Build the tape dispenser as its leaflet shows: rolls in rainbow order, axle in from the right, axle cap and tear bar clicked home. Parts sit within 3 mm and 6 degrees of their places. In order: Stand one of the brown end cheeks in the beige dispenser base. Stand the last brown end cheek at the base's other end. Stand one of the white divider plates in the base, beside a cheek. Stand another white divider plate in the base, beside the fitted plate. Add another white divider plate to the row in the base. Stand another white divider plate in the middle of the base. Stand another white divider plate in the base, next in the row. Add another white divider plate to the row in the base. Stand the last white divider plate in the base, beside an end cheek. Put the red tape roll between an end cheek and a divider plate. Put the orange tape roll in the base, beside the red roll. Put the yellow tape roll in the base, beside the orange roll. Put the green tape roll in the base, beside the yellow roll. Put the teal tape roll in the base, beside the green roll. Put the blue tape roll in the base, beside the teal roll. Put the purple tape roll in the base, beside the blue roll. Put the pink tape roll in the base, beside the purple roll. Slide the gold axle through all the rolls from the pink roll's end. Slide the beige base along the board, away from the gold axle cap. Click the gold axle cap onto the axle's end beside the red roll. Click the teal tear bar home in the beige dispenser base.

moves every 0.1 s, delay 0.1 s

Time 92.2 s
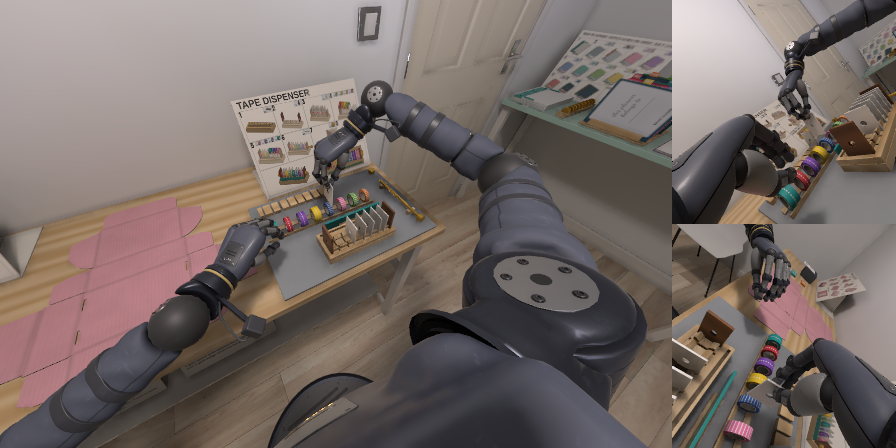C549 R496593365488599503411490456000t515542624i524554626m507555625r490541560l479540554e586565335 L465598326526570566475571434005t515464625i521443625m504443626r487442622l472441609e387602227 E466549

R512502449503500500500r500501497l500501498
R510504457502500498500
R509505465501500496500
R508506472500500495500r499501498l500501498
R507506477500500495500
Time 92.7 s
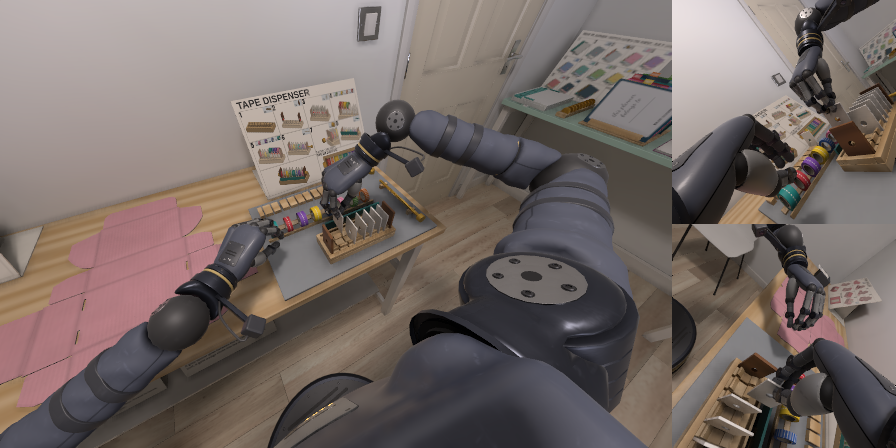C549 R501595343493599507410497456000t515542624i524554626m507555625r490542557l478541552e598559326 L465597326526570566475571434005t515464625i521443625m504443626r487442622l472441609e387602227 E466549

R505503487
R502501496500500499500
hold
R499500500
hold
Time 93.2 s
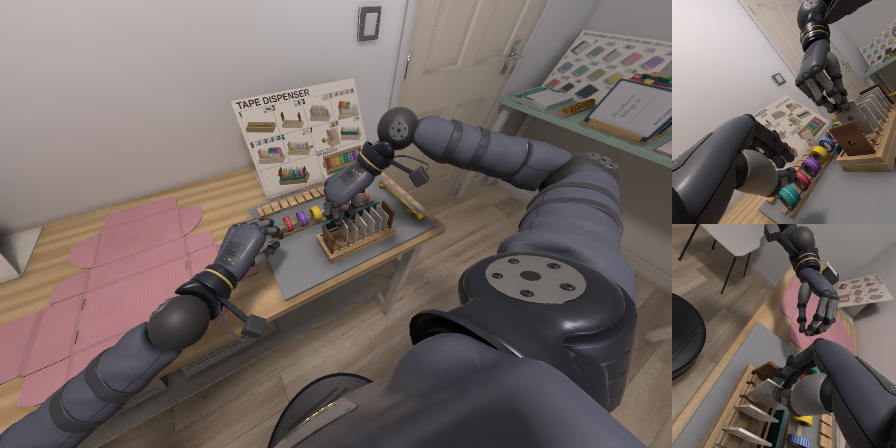C549 R502596339496600508410499456000t515542624i524554626m507555625r490542556l478542551e599558325 L465598326526570566475571434005t515464625i521443625m504443626r487442622l472441609e387602227 E466549

R500500500499499499500
R500500500499498498500
R500500501499497497500
R499501501499498497500
R499502500499499499500
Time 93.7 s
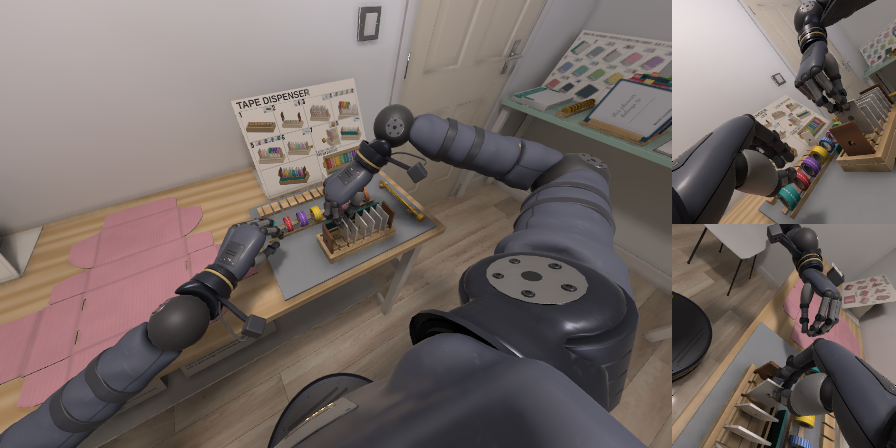C549 R502596339499600506412502453000t515542624i524554626m507555625r490542556l478542551e597560328 L465598326526570566475571434005t515464625i521443625m504443626r487442622l472441609e387602227 E466549

R501503500
R501504500
R500505500
R500505500
R501504499501500500500
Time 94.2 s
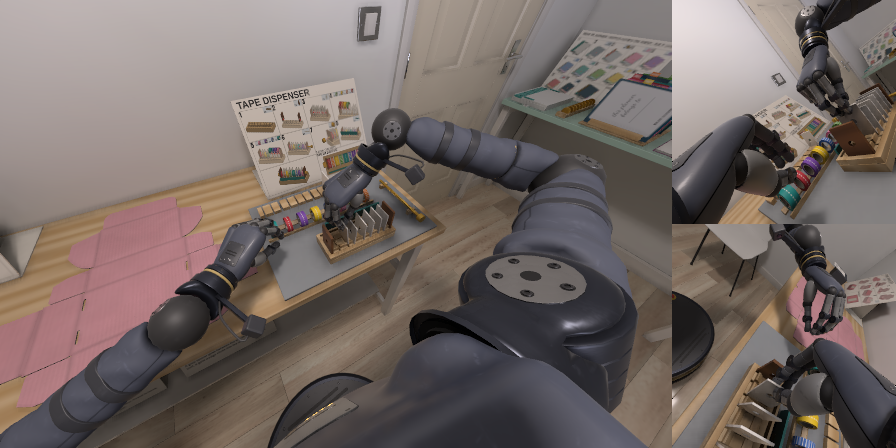C549 R503598339499600505412501452000t515542624i524554626m507555625r490542556l478542551e597560327 L465597326526570566475571434005t515464625i521443625m504443626r487442622l472441609e387602227 E466549

R501503498502500501500
R500504498503500501500
R500505499503500501500
R501506500t502516494i498490496r500501499
R503503499499500503500
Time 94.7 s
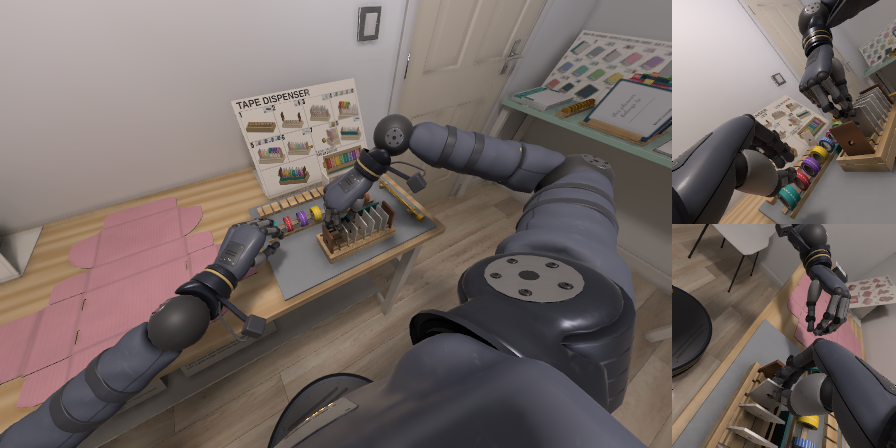C549 R503600339497600509412502452000t515542624i524554626m507555625r490542556l478542551e599559326 L465598326526570566475571434005t515464625i521443625m504443626r487442622l472441609e387602227 E466549

R505501499497500505500
R505501501495500504500
R504502505493500503500
R501503506493500502500
R499503505494500499500
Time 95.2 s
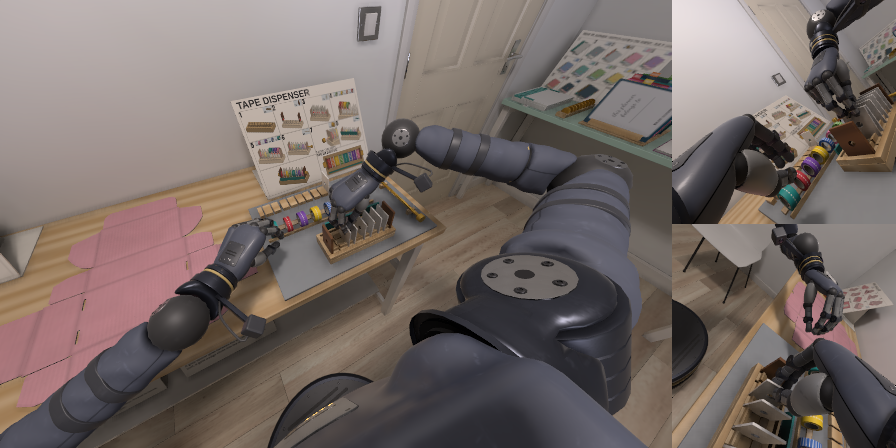C549 R505601340491600501412492453000t515541624i524554626m507554625r490543556l478542551e601557323 L465597326526570566475571434005t515464625i521443625m504443626r487442622l472441609e387602227 E466549

R498503503495500497500
R498504502
R499505501
hold
hold
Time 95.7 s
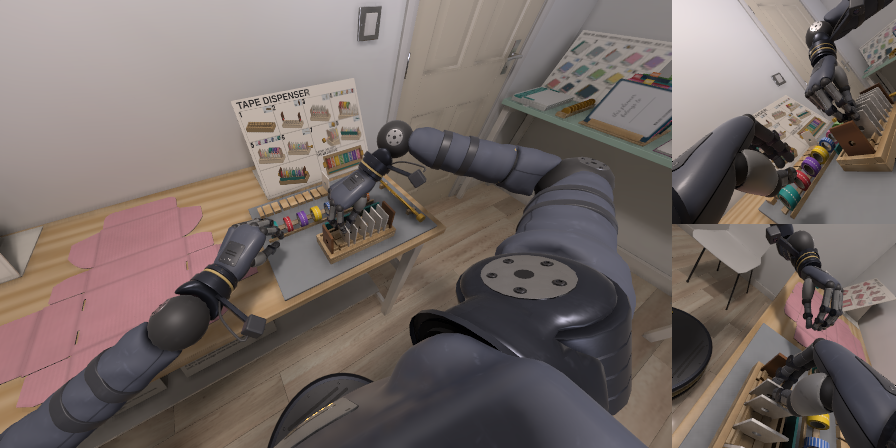C549 R504603341493600495412491453000t515541624i524554625m507554625r490543556l478542551e599560325 L465597326526570566475571434005t515464625i521443625m504443626r487442622l472441609e387602227 E466549

hold
R500501500t501512496i498493498m499495498
Rt500503499i500498499m500499499
Rt500499500i500501500m500501500
Rt500498500i500502500m500502500
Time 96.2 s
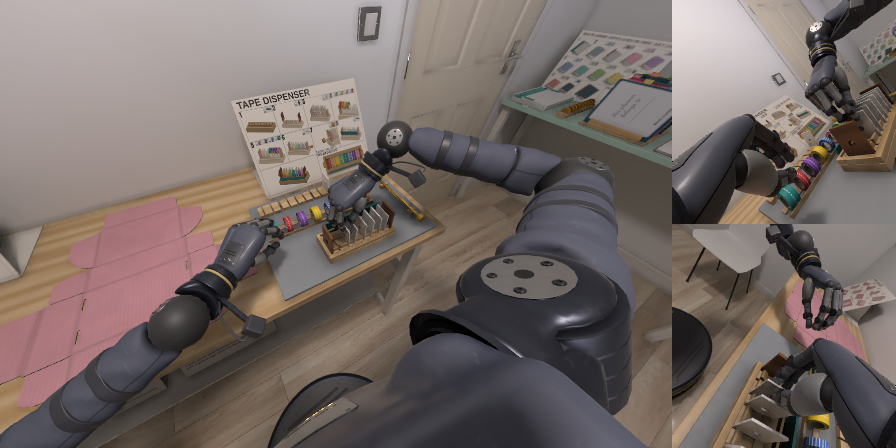C549 R504603341493600495412492453000t515540625i524555626m507555625r490543556l478542551e599560326 L465598326526570566475571434005t515464625i521443625m504443626r487442622l472441609e387602227 E466549

Rt500497500i500504500m500503500
Rm500503500
Rt500497500
Ri500501500m500499500
R500497500t500497500i500499500m500499500
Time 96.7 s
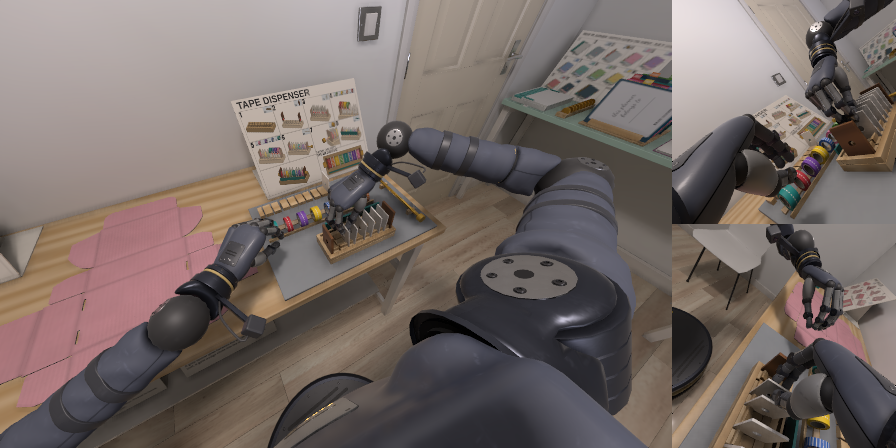C549 R504603341493600495412492453005t515539624i524559626m507558625r490543556l478542551e599560326 L465598326526570566475571434005t515464625i521443625m504443626r487442622l472441609e388602227 E466549

R500487500t500496500i500499500
R500479504t500493500i500502500m500502500r500499502l500499501
R496481517500500501500t500496500m500503500r500499504l500498504
R492489531499500501500r500498507l501497504
R489497543499500501500l501499505e476511518
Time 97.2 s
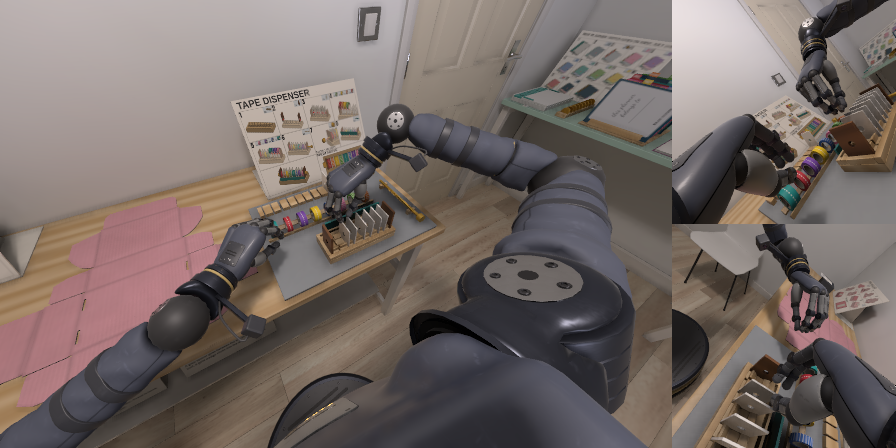C549 R502595348492600495412490453012t515533624i524560626m507560625r490541560l478540554e594562329 L465597326526570566475571434005t515464625i521443625m504443626r487442622l472441609e387602227 E466549

R487502550499500502500t500501500r500500502
R487503551r500500502l500500502
R487503551500500501500r500500502l500500502
R487503551500500502500r500499503
R487503551r500500502l500500502
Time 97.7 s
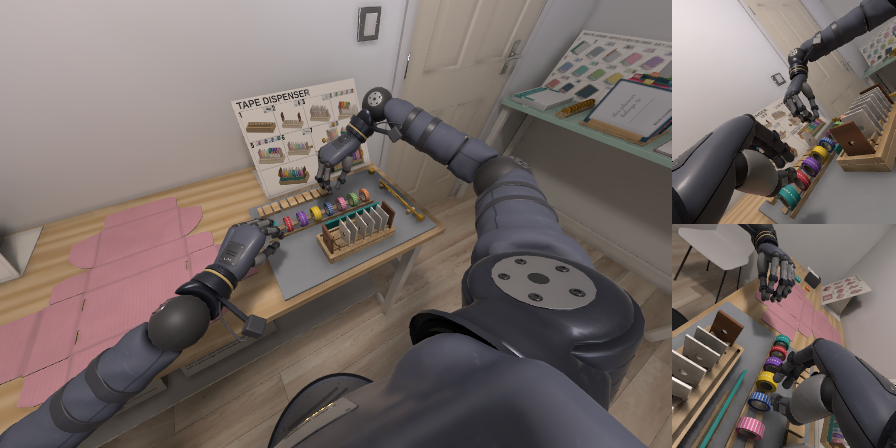C549 R495597376488599492413486453012t515534624i524561626m507561625r490540564l478539558e575568340 L465598326526570566475571434005t515464625i521443625m504443626r487442622l472441609e387602227 E466549

R488503551501500501500r500500502
R488505547501500501500r500500501l501500501
R491512534500500501500
R495518521
R498520510
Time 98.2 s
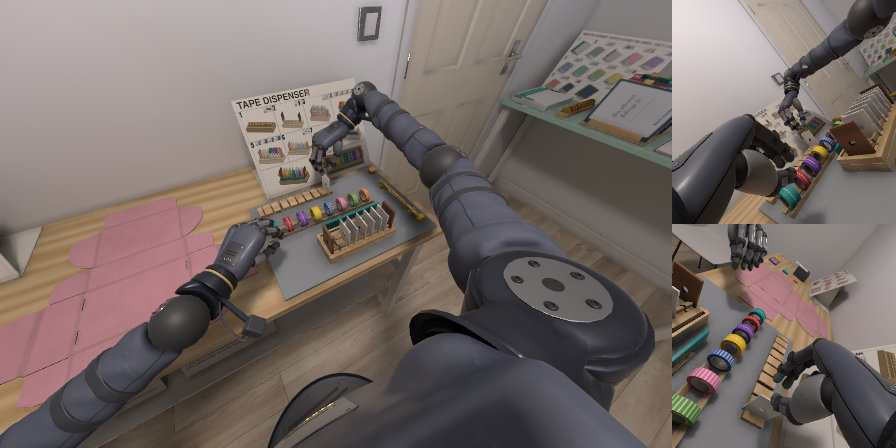C549 R490602397486599491413484453012t515534624i524561626m507561625r490540566l479539559e551566347 L465598326526570566475571434005t515464625i521443625m504443626r487442622l472441609e388602227 E466549

R499518503e497503500
R501511501
hold
R500500500
hold
Rt500504500i500494500m500495500
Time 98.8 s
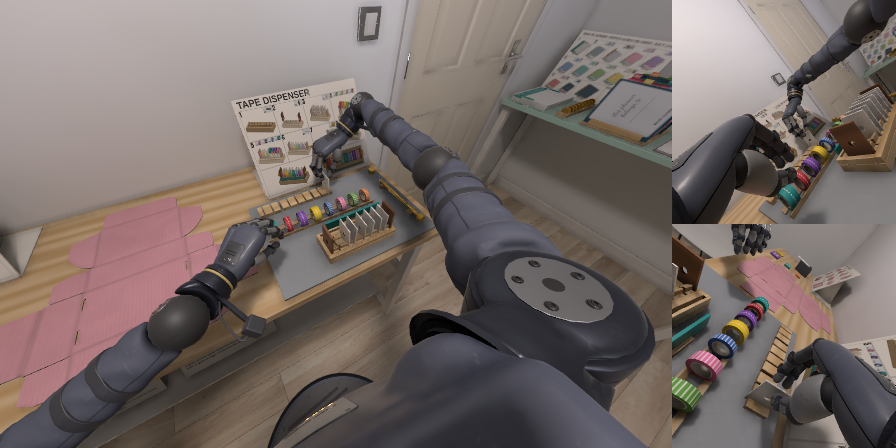C549 R490607398487599492413484453012t515534624i524561626m507561625r490540566l479539559e550567347 L465597326526570566475571434005t515464625i521443625m504443626r487442622l472441609e387602227 E466549

hold
Rt500504500i500494499m500495500
Rt500504500i500494499m500495500
Rm500495500
Rt500500499i499500500m500499500
